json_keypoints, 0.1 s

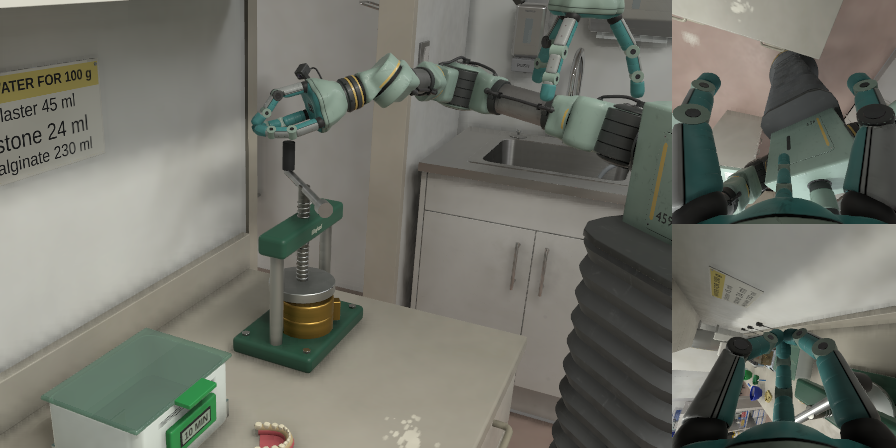R 663 -389 364, 96 3 -29, -29 -1 -96, 0, tips 0 -8 147, 6 3 148, -6 3 148. L 310 -50 485, 0 0 -100, 0 -100 0, 142, tips 0 82 147, 71 -41 147, -71 -41 147. Camera 950 768 643, -32 -88 -36, -94 33 4
{"right": {"points": [548.5, -392.7, 398.9, 666.2, -389.0, 373.3, 660.3, -389.2, 354.2], "thumb": [0.0, -8.2, 147.2], "index": [6.3, 2.8, 147.7], "middle": [-6.3, 2.9, 147.7]}, "left": {"points": [310.7, -50.5, 604.9, 310.6, -131.5, 484.9, 310.2, 30.6, 484.9], "thumb": [0.0, 82.0, 146.6], "index": [71.1, -41.1, 146.5], "middle": [-71.1, -41.0, 146.5]}}

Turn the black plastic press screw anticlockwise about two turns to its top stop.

{"right": {"points": [547.7, -394.8, 394.7, 665.4, -391.1, 369.2, 659.5, -391.3, 350.0], "thumb": [0.0, -3.9, 145.3], "index": [0.3, -1.1, 144.1], "middle": [-0.2, -0.9, 144.1]}, "left": {"points": [310.8, -50.5, 604.9, 310.8, -131.6, 485.0, 310.3, 30.5, 484.8]}}
